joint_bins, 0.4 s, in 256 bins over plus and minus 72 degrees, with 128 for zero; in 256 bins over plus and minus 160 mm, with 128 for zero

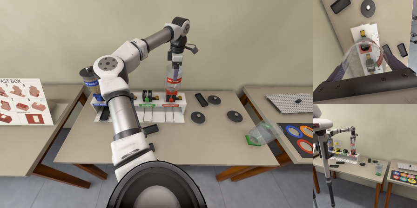R joints -30 105 86 75 77 97 44, 829 -96 349, 0 0 -100, -100 1 0, 103. Torso joints 664. Base. Head 1 49. Camera 248 1 733, 66 1 -75, 1 -100 0

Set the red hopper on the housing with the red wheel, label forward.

127 126 130 131 130 125 127 234 128 128 128 128 128 128
